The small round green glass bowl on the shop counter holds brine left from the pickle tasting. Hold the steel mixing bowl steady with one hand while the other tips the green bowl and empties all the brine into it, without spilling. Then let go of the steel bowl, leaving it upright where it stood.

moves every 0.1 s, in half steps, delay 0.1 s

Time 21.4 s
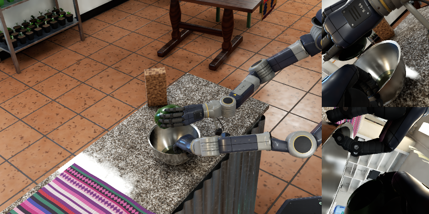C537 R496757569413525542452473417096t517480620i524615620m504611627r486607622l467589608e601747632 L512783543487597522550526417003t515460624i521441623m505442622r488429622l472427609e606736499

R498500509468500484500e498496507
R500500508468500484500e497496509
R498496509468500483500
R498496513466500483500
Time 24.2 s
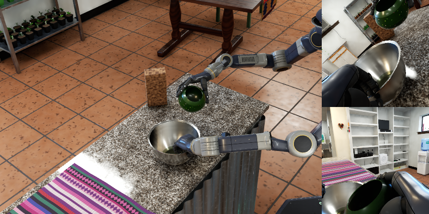C537 R522763610475563426407463501096t517480620i524614620m503611627r485607622l467589608e632756668 L512783543487597522550526417003t515460624i521441623m505442622r488429622l472427609e606736499

R549542546467498481500
R544546541468498483500
R541552538468500483500
R535560533470500484500
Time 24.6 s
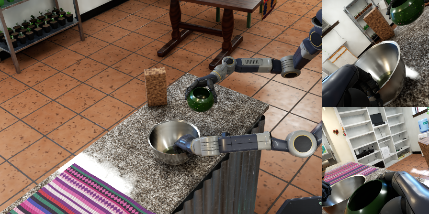C537 R532772620482545413403477508096t517480620i524615620m503611627r485607622l467589608e643763665 L512783543487597522550526417003t515460624i521441623m505442622r488429622l472427609e606736499

R531564528478500488500
R525566520488498493500e507508488
R519566513
R513558509
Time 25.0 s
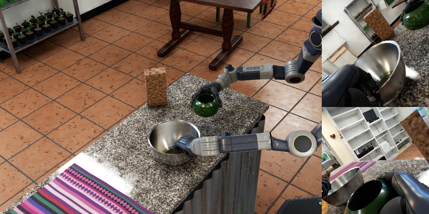C537 R538786625486534407401486510096t517480620i524614620m503611627r485607622l467589608e647768660 L512783543487597522550526417003t515460624i521441623m505442622r488429622l472427609e606736499

R509546503
R506534500
R504522499
R502510499
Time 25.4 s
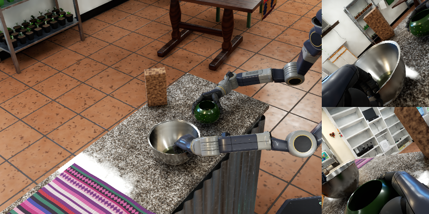C537 R539796626486534407401486510096t517480620i524614620m503611627r485607622l467589608e647769657 L512783543487597522550526417003t515460624i521441623m505442622r488429622l472427609e606736499

hold
R502498499
hold
Rt497499499i501507496m500509497r499508497l501507498
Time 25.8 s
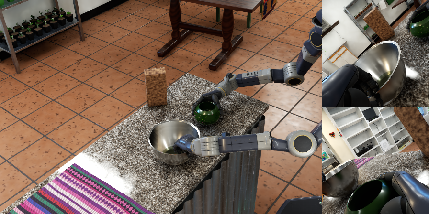C537 R539797626486534407401486510096t517480620i524615620m503611627r485607622l467589608e646769657 L512783543487597522550526417003t515460624i521441623m505442622r488429622l472427609e606736499

Rt496494497i502505497m500513495r498512495l501511496
Rt497492496i503504497m500513495r497512495l501507497
Rt503493496i502504496m500513494r497512494l500504497
Rt502496498i501507495r498512493l499504497
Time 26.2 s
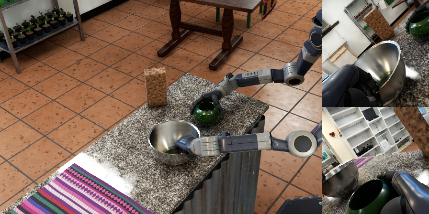C537 R539796626486534407401486510096t514474617i526620617m503624622r483620617l467598605e646769657 L512783543487597522550526417003t515460624i521441623m505442622r488429622l472427609e606736499

Rt501497499i499511493m500507497r500511493l499510495
Rt499498499i498507496m501506497r502508494l500510495
Ri498505497m501505497l500510494
Rt498495497i499503498l499509493
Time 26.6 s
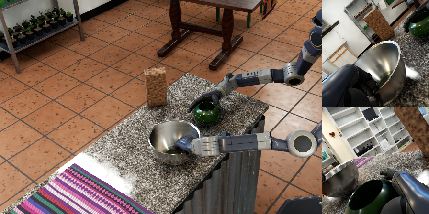C537 R539797626486534407401486510096t516473617i525630610m504634618r483632609l466608599e646769657 L512783543487597522550526417003t515460624i521441623m505442622r488429622l472427609e606736499

Rl499508494
Rt499497498
Rt500497498l500503498
hold
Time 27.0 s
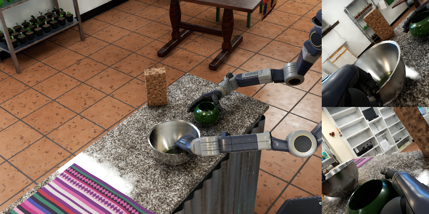C537 R539797626486534407401486510096t514471615i525633608m504636616r484633608l465617592e646769657 L512783543487597522550526417003t515460624i521441623m505442622r488429622l472427609e606736499

hold
hold
Rl500501499
R501498498
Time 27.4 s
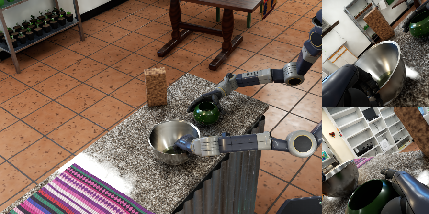C537 R539797626486534407401486510096t515469614i525633608m504636616r484633608l465618592e646769657 L512783543487597522550526417003t515460624i521441623m505442622r488429622l472427609e606736499

hold
hold
hold
R503498510 Lt500494498i500502499m500503499
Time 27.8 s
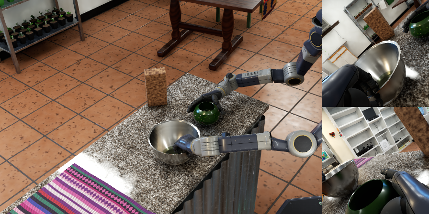C537 R539797626486534407401486510096t515469614i525633608m504636616r484633608l465619591e646769657 L512783543487597522550526417003t515460624i521441623m505442622r488429622l472427609e606736499

R504496522 Lt500501500i500501500m500501500
R506490536 Lt500502500i500498500m500498500r500498500l500498500
R507484546 Lt500503500i500497500m500497500r500497500l500497500
R508476556e497482530 Lt500504500i500496500m500496500r500495500l500495500
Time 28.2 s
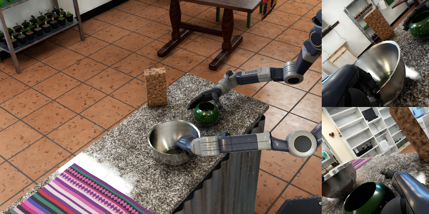C537 R539795632486534407401486510096t515469614i525633608m504636616r484633608l465619591e646768658 L512783543487597522550526417006t515461624i521440623m504441622r488428622l472426609e606736499

R510468560 Lt500514500i500491501m500491501r500492500l500493500
R509460558 Lt500520501i500484502m500485503r500488500l501490500
R508454554 Li500487502r500492500l501494500
R507448550 Li500494501r500499500l500498500
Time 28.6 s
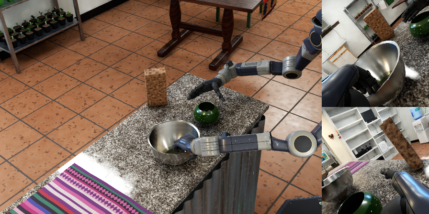C537 R541788645486534407401486510096t515469614i525633608m504636616r484633608l465619591e646764664 L512783543487597522550526417034t515477624i521427625m504428624r488417622l473416609e606736499

R507444546 L504496499r500504500l500503500
R507446538 L505488496r500506500l499504500
R507452531e499480525 L508476491r500505500l500504500
R504462522 L511458486l500503500
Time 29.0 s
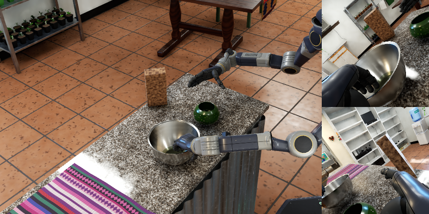C537 R542777655486534407401486510096t515469614i525633608m504636616r484633608l465619591e646761670 L512782543487597522550526417044t515483625i521424625m504424625r488420622l472419609e606736498

R503474511 L515444481r500502500e505486467
R503486503 L521430471
L526422461
L532424453
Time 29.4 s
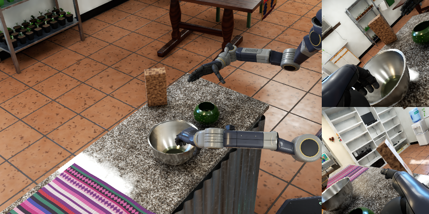C537 R542773657486534407401486510096t515469614i525633608m504636616r484633608l465619591e646758673 L515769538486597522550526417044t515483625i521424625m504424625r488423622l472421609e608734491

L535432450
R502498499 L531452457
L522470468
L512486484
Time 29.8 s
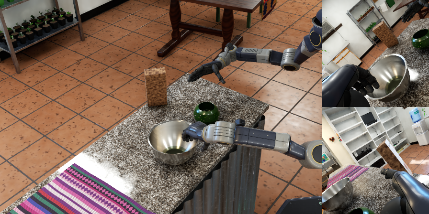C537 R542773657486534407401486510096t515469614i525633608m504636616r484633608l465619591e646758673 L522757528486597522550526417044t515483625i521424625m504424625r488423622l472421609e612733482

hold
hold
hold
L504498499
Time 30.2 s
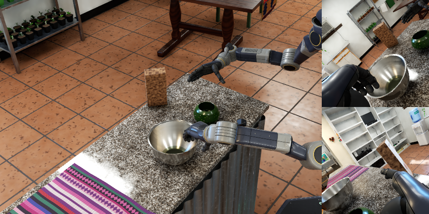C537 R542773657486534407401486510096t515469614i525633608m504636616r484633608l465619591e646758673 L522756527487597522550526417044t515483625i521424625m504424625r488423622l472421609e613733481

hold
hold
hold
hold
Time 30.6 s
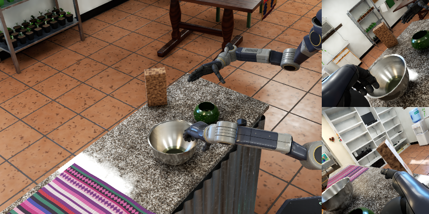C537 R542773657486534407401486510096t515469614i525633608m504636616r484633608l465619591e646758673 L522755527487597522550526417044t515483625i521424625m504424625r488423622l472421609e613733481

hold
hold
hold
hold
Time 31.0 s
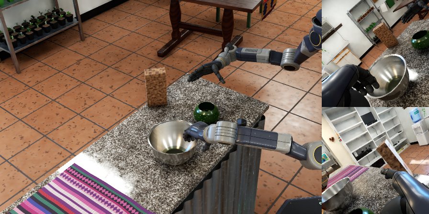C537 R542773657486534407401486510096t515469614i525633608m504636616r484633608l465619591e646758673 L522755527487597522550526417044t515483625i521424625m504424625r488423622l472421609e613733481

hold
hold
hold
hold
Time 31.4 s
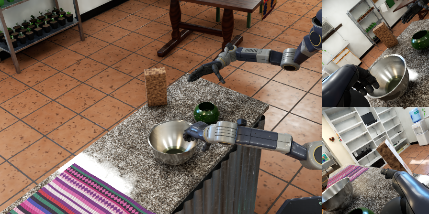C537 R542773657486534407401486510096t515469614i525633608m504636616r484633608l465619591e646758673 L522755527487597522550526417044t515483625i521424625m504424625r488423622l472421609e613733481

done
